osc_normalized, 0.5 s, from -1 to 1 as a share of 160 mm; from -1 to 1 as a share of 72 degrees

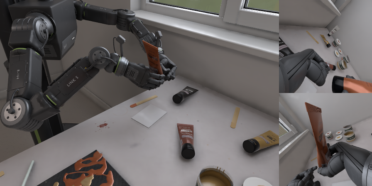R 533 -306 207, 71 60 -35, 59 -79 -15, 34, tips 12 16 104, 18 61 105, 3 63 105, -11 61 102, -23 59 91. L 575 -264 176, -10 -98 -18, -89 0 46, 0, tips 18 -37 68, 15 -38 104, 5 -36 63, -9 -34 55, -19 -33 50. Camera 496 -939 536, -3 84 -54, 100 4 1

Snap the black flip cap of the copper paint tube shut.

[-0.068, 0.143, -0.602, -0.240, 0.081, 0.152, 0.53, 0.000, 0.000, 0.000, 0.000, 0.000, 0.000, 0.000, 0.000, 0.000, 0.000, 0.000, 0.000, 0.000, 0.000, 0.000, 0.288, 0.252, 0.223, 0.000, 0.000, 0.000, 1.00, 0.000, 0.000, 0.000, 0.000, 0.000, 0.000, 0.000, 0.000, 0.000, 0.000, 0.000, 0.000, 0.000, 0.000, 0.000]
